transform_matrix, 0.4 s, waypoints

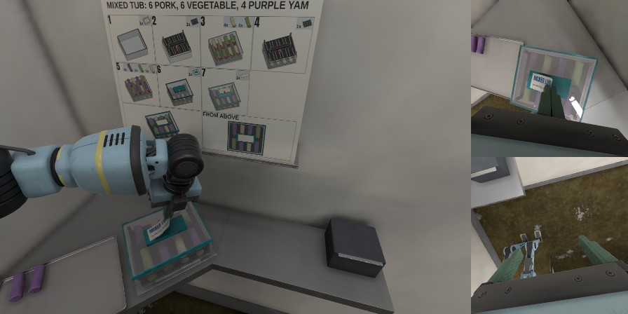R 329 -362 1023, 0 0 -100, 0 -100 0, 110. L 497 282 941, 1 36 -93, 67 -69 -26, 0. Base. Head 14 35. Camera 172 21 1385, 80 20 -57, 24 -97 0
right matrix: 1.000 -0.001 0.001 0.329 -0.001 -1.000 0.001 -0.362 0.001 -0.001 -1.000 1.023; gripper: 0.110
left matrix: 0.743 0.669 0.006 0.497 0.622 -0.695 0.362 0.282 0.246 -0.265 -0.932 0.941; gripper: 0.000
base: 0.000 0.000 0.000
head: 0.242 0.610

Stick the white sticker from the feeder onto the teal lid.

right matrix: 1.000 -0.001 0.001 0.328 -0.001 -1.000 0.001 -0.362 0.001 -0.001 -1.000 1.023
left matrix: 0.744 0.669 0.004 0.499 0.622 -0.695 0.360 0.281 0.244 -0.265 -0.933 0.934
